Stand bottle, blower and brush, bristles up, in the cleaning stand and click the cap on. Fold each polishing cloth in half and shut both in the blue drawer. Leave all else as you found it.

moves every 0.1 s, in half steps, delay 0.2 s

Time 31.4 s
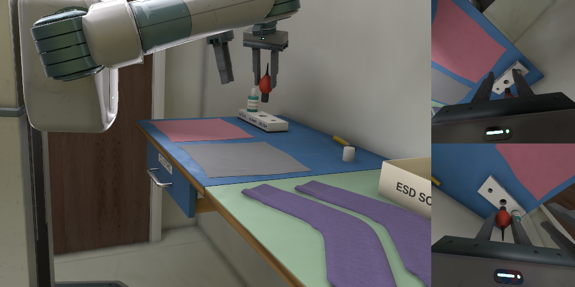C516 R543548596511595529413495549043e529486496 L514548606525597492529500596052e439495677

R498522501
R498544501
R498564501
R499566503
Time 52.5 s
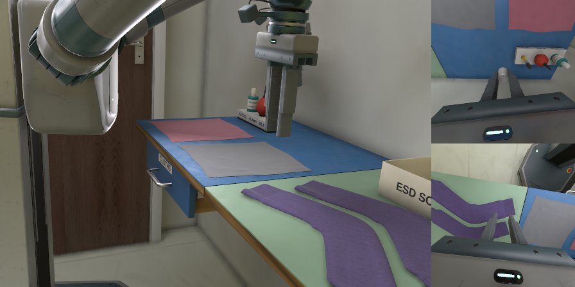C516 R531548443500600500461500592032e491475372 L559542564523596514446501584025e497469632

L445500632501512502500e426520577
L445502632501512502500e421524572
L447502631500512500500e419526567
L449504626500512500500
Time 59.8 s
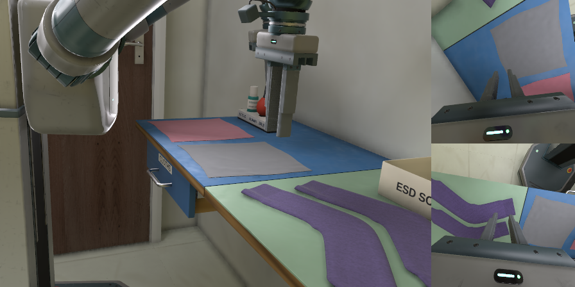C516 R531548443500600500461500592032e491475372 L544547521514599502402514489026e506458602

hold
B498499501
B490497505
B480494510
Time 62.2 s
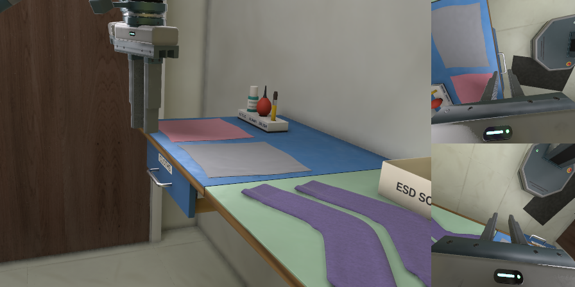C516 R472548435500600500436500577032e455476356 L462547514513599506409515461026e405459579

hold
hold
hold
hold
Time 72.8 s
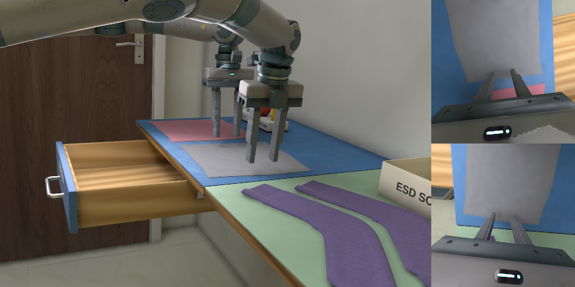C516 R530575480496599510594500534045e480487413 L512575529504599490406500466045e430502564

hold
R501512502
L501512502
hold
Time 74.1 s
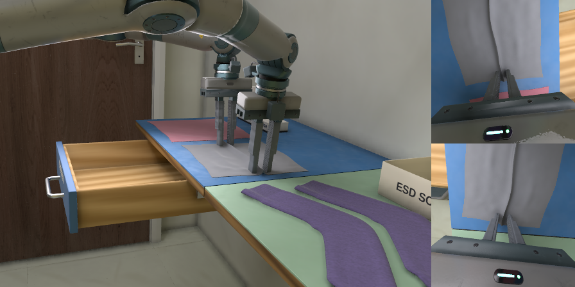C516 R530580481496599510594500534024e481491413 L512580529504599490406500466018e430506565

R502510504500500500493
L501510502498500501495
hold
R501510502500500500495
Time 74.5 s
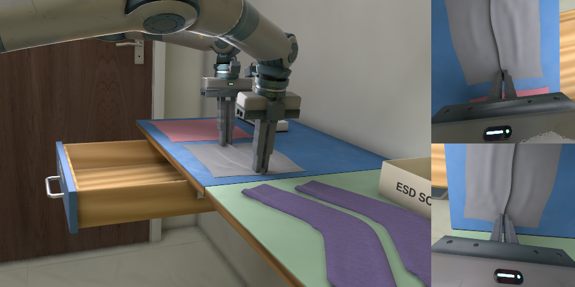C516 R530580481497599510594500534006e481491413 L512580529504599490406500465007e430505565

L501510502500500500500
hold
hold
hold
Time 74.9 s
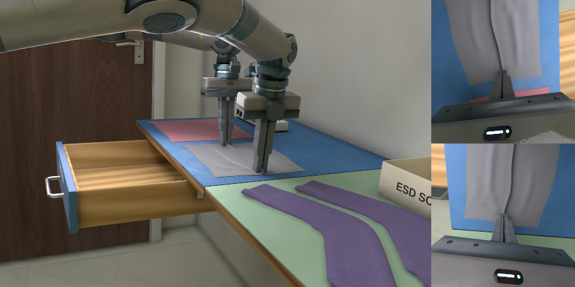C516 R530580481497599510594500534002e481491413 L512580529504599490406500465002e430505565

R502504504 L501504502
R502496504 L501496502
R502476504 L501478502
R501456502 L501456502
R501436502 L501436502
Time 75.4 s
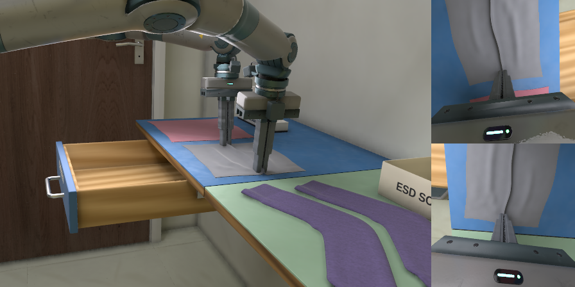C516 R530579481497599510594500534002e481491412 L512579529504599490406500465002e430505565

R500424500 L499424503
R503404501 L500404504
R499388503499500503500 L496388506e496432473
R480380509 L478380510
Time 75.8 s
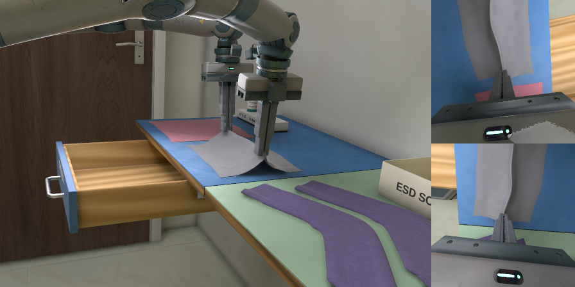C516 R530568481497599510594499534002e480486411 L512568529504599490406500465002e429500565

R456388514e473434480 L454390515
R422420526498498501500e472438469 L419422525
R396456533498496501500e474446464 L390458534498498501500
R379488539 L372488538499496503500
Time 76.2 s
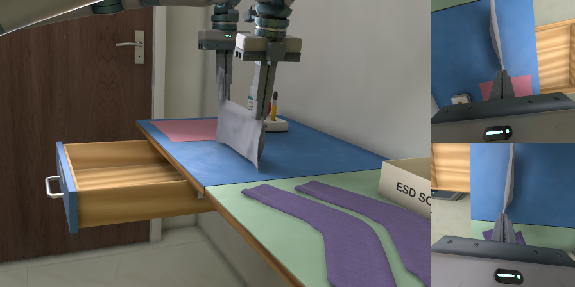C516 R525548482496599510594500534002e477477411 L508548530504599490406501465002e426488567

R376504541501496502500 L367504541
R373510540501496502500 L366510539499496503500
R373512540 L366514539
R371514541501496502500e482472491 L365516537499496503500e416480579
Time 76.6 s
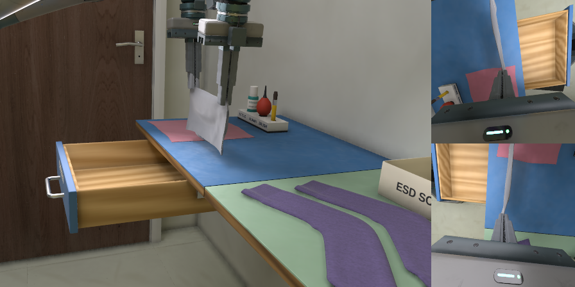C516 R505545488497600509593500536002e473468408 L486544536505599491407501464002e412479586

R376520541e484472499 L369524537e419484571
R390542534499496503500e491484504 L385542532
R413566526 L408566526499498503500
R443590516 L441592515
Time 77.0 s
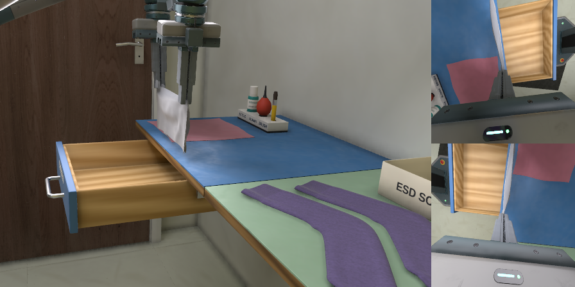C516 R483547494497599510593499538002e470463408 L464547542505599491408501462002e396476603

R468604508 L467606509
R486612502e522542501 L484612503
R490612498 L488612499
R482606495 L482606495e522542499
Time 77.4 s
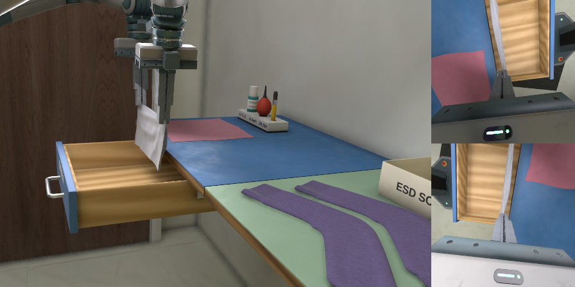C516 R473561496496600509592500539002e471465413 L453561544505599491408500461002e390482611

R469596490 L471598489e517534499
R456584486 L457586485e514530498
R444574480e518546478 L444576480e509524500
R438568476e518548476 L439568478
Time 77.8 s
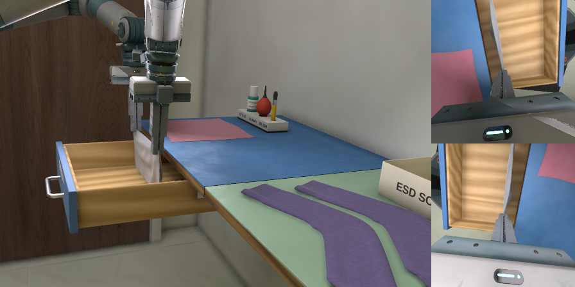C516 R470579495496599509592500539002e475472416 L450579543504599491408500461002e392490612

R437568474e518550478 L436566477
R438566476e518556478 L438566476
R438566476e519562480 L435566475
R436566477e517560485 L436566477
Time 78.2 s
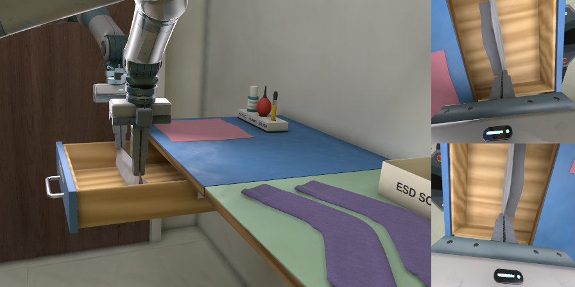C516 R459590490496599509592500539002e478480415 L439590539505599491408501461002e392495613

R438564476e513550494 L436566477
R441560479 L441560479
R449552482e512552492 L449552482
R468534489e508542485 L468534489
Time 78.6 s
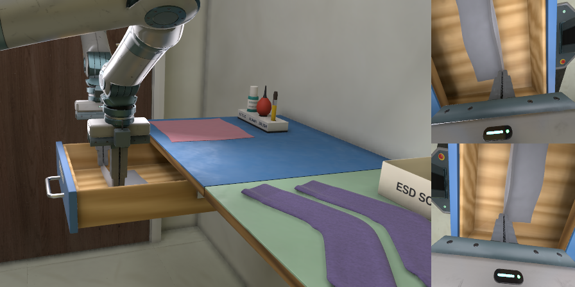C516 R448601486496599509592500539002e481489416 L428601534505599491408501461002e393502614

R484518494500500500511 L487518495498500501511
R497506499 L497506499
R501500502 L501500502
hold
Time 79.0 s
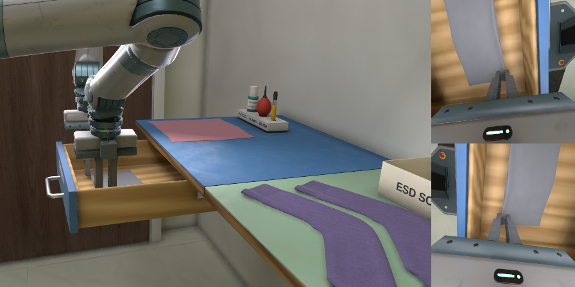C516 R443607484496599510592500539013e483496417 L423607532505599490408501461013e394507614

hold
hold
R485502496 L483502497
R469496490 L469498490
R466470489 L466470489
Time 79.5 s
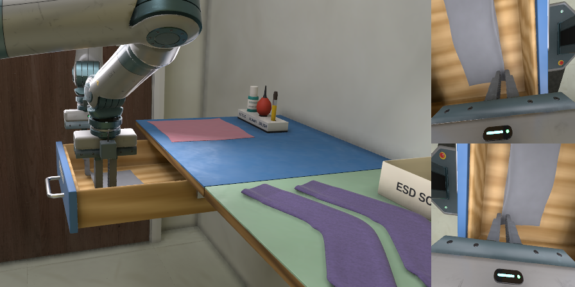C516 R443606484496599510592500539013e482496416 L423606532505599490408500461013e394507614

R479436492e487446473 L479436492e506444489
R498402501e478416462 L498402501e495414489
R514382507e471402452 L515382508e486400489
R527374516e466404445 L527374516501500502500e477402493
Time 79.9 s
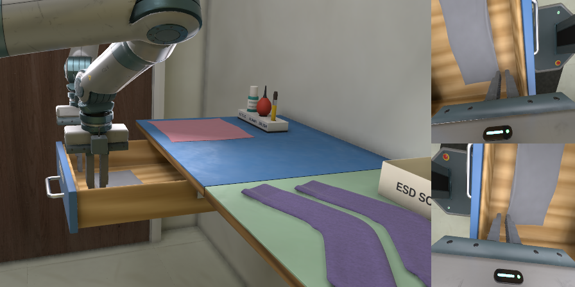C516 R438601482496599510592500539013e482494416 L418601530505599490408500461013e393504614

R538376524499500503532e466416447 L540376523501500502532e472410493
R556396544e473440466 L557398542e471434498
R573422565 L574424563e471460505
R588456584 L588456583e479486508
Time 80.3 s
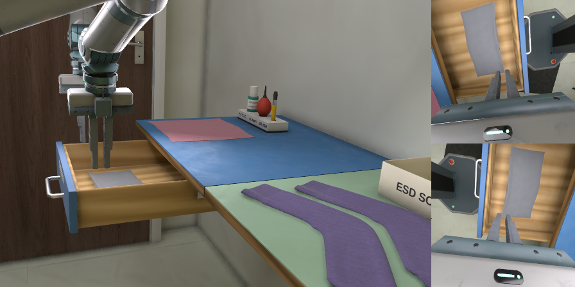C516 R442580483496599510592500539028e477477410 L422580532505599490408501461028e387488615

R595480594 L594480597e486502509
R598496600 L597496603e496510506
R599500602 L597502603e504514503
R599502602 L599502602e514512496
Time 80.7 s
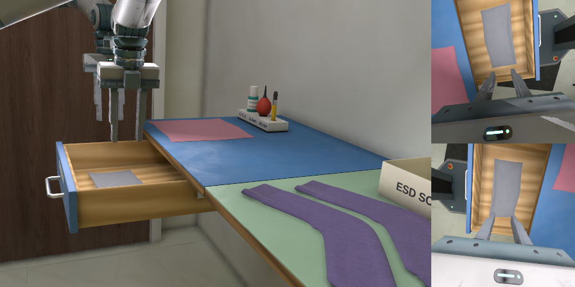C516 R455570496495599509592501539045e476474414 L435569544504599490408500461045e381485617

R599502602501500497500 L599502602
R599502602 L599502602
R599502602 L597502603
R600502603 L597502603
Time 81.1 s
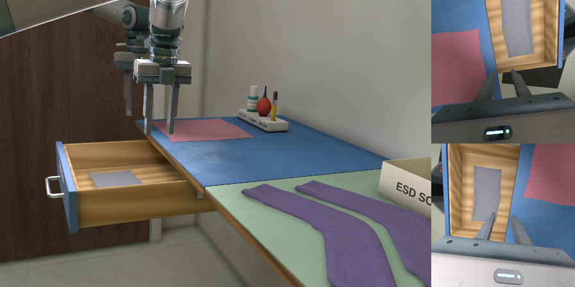C516 R472569513495599509592502539045e477479428 L452569561503599490408499461045e381489618

R600502603 L599502602e547514473
R599504602 L599502602e555510466
R597504598 L595502599
R585504586 L583502587
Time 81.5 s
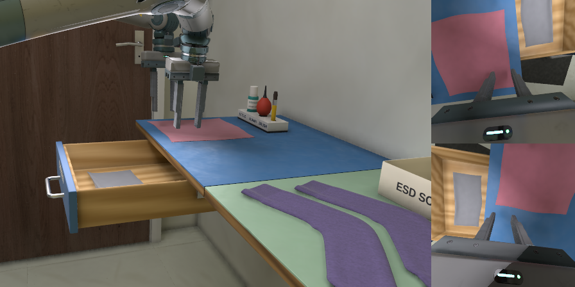C516 R488568530494599509592502539045e477486445 L468569578503599490408499461045e387493616

R567504568 L565504567
R542504542 L542504542
hold
hold
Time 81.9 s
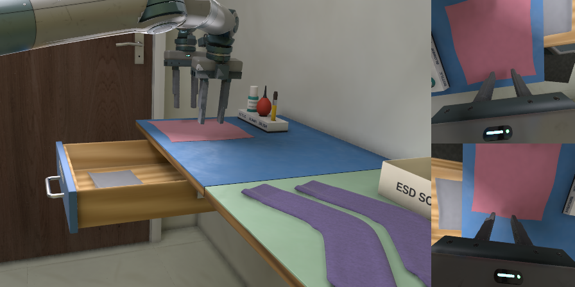C516 R502568545494599509592502539045e472495464 L482568593503599489408499461045e396496611

hold
hold
hold
hold
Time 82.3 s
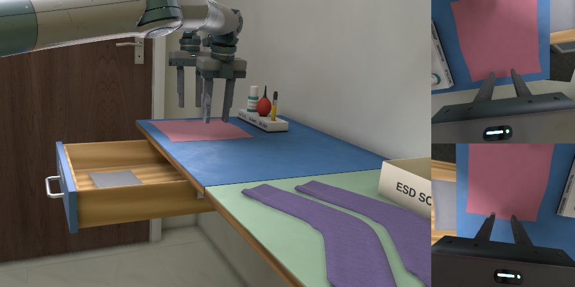C516 R504568547495599510592501539045e471496467 L484568595504599490408500461045e397497609

hold
R503504505
L502504504
hold
hold
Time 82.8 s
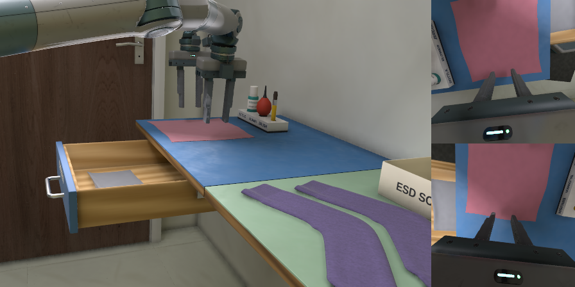C516 R505568548496599510592500539045e471496467 L484568596504599491408500461045e397497609

hold
R496522502 L496522500
R493540503 L491542500
R490560502 L487562501
R493564503 L492566502
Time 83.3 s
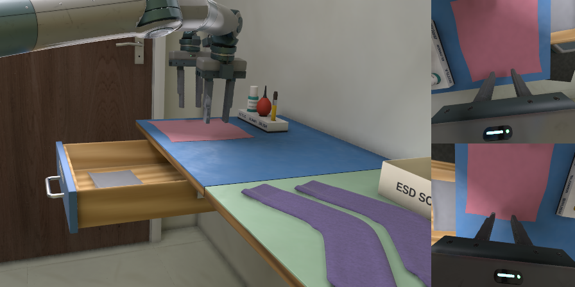C516 R504569548496599510592500539045e471496467 L484569596504599491408500461045e397497609

R496556502 L496556502
R501540502 L498540501
Re506498489 L501522502
R502512504
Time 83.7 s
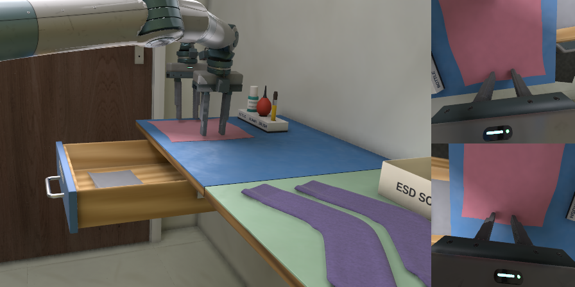C516 R503579548495599510592500539045e472501466 L483579595504599491408500461045e396502611

hold
R502512504498498501500
hold
hold
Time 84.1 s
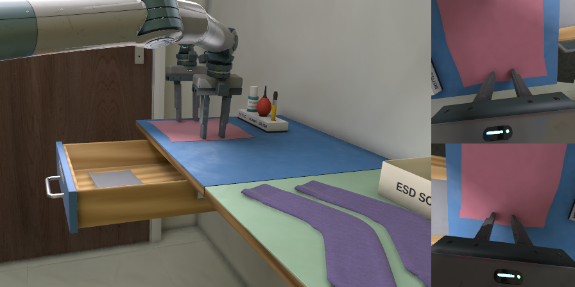C516 R503580548496599510592500539045e472501467 L483580595504599491408500461045e397503611

R502512504500500500500
hold
hold
hold
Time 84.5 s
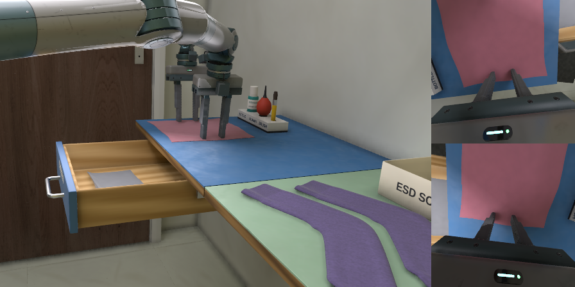C516 R503580548496599509592500539045e471501467 L483580595504599491408500461045e397503611

R502512504498500501490 L501512502498500501490
R502510504498500501490 L500512500498500501490
R502510504500500500490 L501512502498500501490
R502510504500500500490 L501512502500500500490
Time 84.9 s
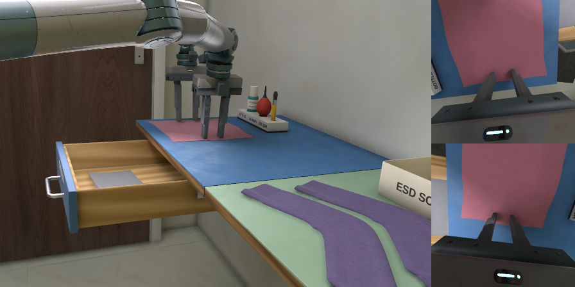C516 R503580548496599509592500539036e471501467 L483580595504599491408500461036e397503611

R502510504500500500490 L501512502500500500490
R502510504500500500490 L501510502500500500490
R503510505500498500491 L501510502498500501490
R503510505500498500492 L503510501498500501492
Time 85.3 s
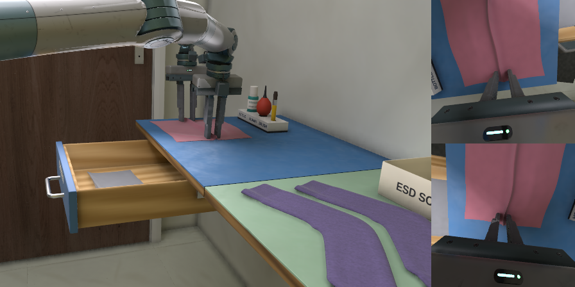C516 R503580548496599510592500539017e471501467 L482580595504599491408500461017e396503611

R503510505498500501495 L503512501498500501492
hold
L501510502500500500495
hold
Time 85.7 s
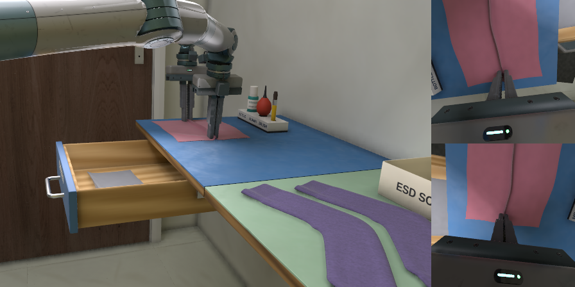C516 R503580548496600509592500539002e471501467 L482580595504599491408500461008e397503611

hold
hold
R500504504 L501504502
R500496504 L501496502
R500476504 L501478502
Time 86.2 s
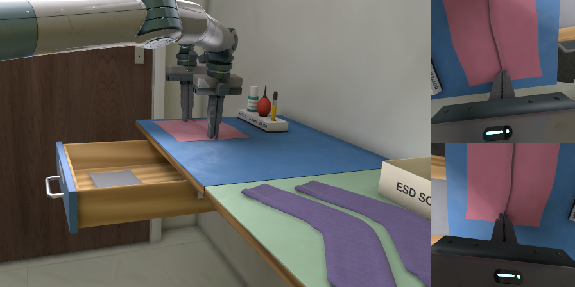C516 R503580548496600509592500539002e471501468 L483580595504600491408500461002e397503611

R501456502 L501456502
R501436502 L501438502
R501426502 L499426503e500454491
R503408501 L500410504e500442487
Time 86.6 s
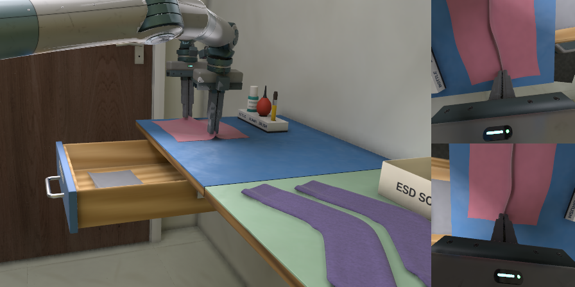C516 R503575548496600509592500539002e471499467 L483575595504599491408500461002e396501611

R502392499 L501392502
R492384484 L491384486
R481390465 L479390466
R465420435 L462422434
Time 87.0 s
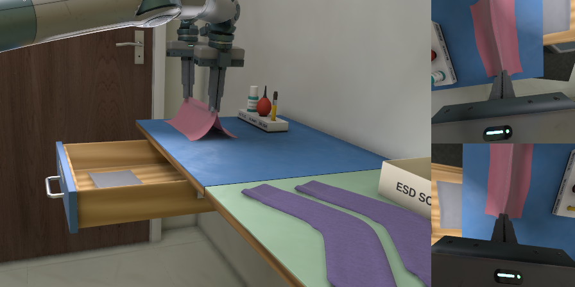C516 R503558548496600509592500539002e469491467 L482558595504599491408500461002e395493610

R451454410501500502500 L451456410
R441484393e529442345 L442486395
R437502386 L439502389
R435510385 L436510387e488470497
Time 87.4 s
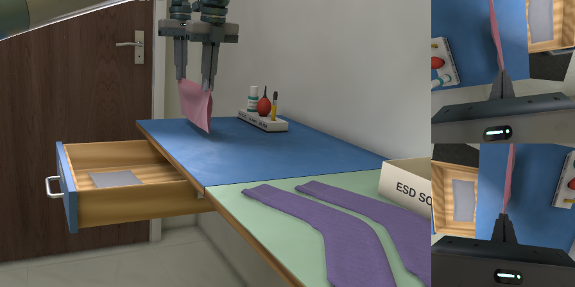C516 R496545536497599509592499539002e471479455 L476545583504600491408501461002e391483610

R435514385 L436512387e494472492
R436516387 L436516388e502472486
R439524389 L439524389e509478482
R447544406 L449544405e518492483
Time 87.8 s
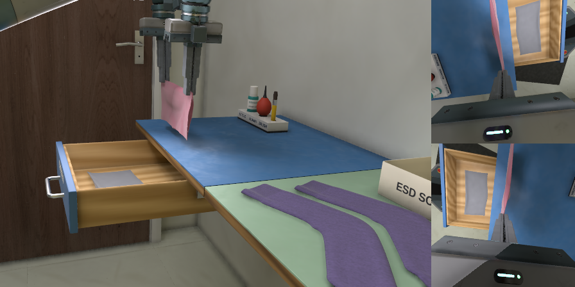C516 R486545516497599510592499539002e474472431 L465545563505600492408501461002e387479611

R459568427 L461568426e525508484
R476590454 L477592456497502504500e529526491
R490604478 L491606480e529538495
R500610496 L500612496e530546497
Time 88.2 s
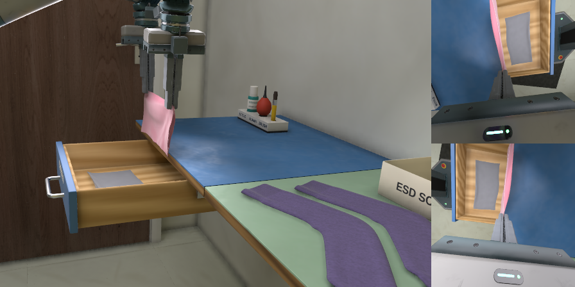C516 R477553499496599510592499539002e475471413 L457553547504600491408501461002e389478610

R500612500498502501500 L500610500e527544496
R488602497 L488604497e522542499
R473592490 L473592490
R457580485 L457580485
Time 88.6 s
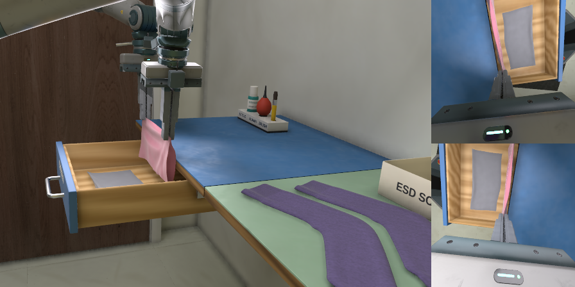C516 R476571498496599509592501539002e478480412 L456571546503599490408499462002e393486610

R446572479 L447572481
R441566477 L439568478
R438564476e505522482 L436566477
R438564476e505522487 L438564476
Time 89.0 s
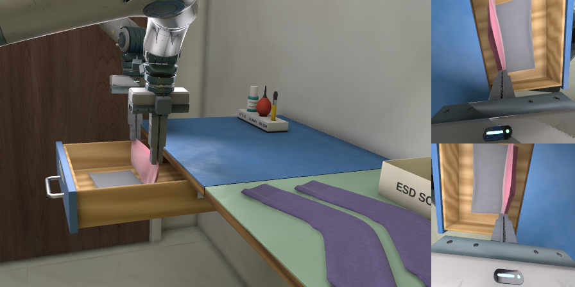C516 R469584495496599509592500538002e480486413 L449585542503600491408499462002e393492612

R438564476e505524491 L438564476500500500500
R438566476 L438564476
R438564476 L439564478e518528491
R443558478 L444558480e518524491
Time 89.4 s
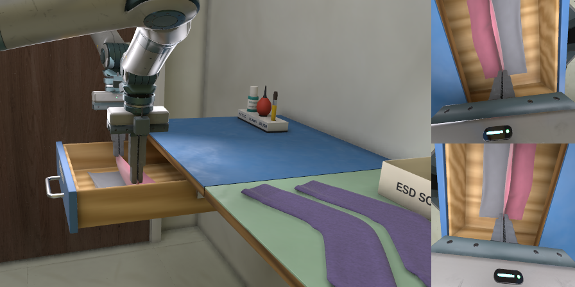C516 R458595490496599509592500538002e481490413 L438595538504600491408500462002e393498613

R452550483 L452550483
R469534490 L468534489
R485518496500500500511 L485518496500500500511
R496504500 L496506500
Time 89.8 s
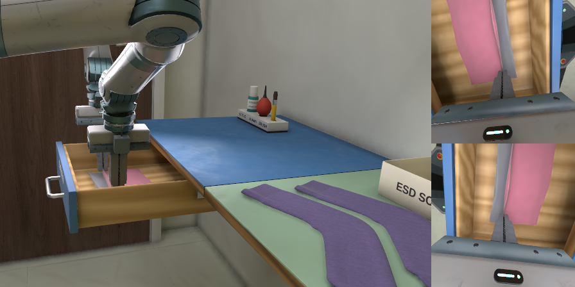C516 R449605486496599509592500538002e482496415 L428605534504599491408500462002e394503613

R501500502 L501500502
hold
R504500503
hold
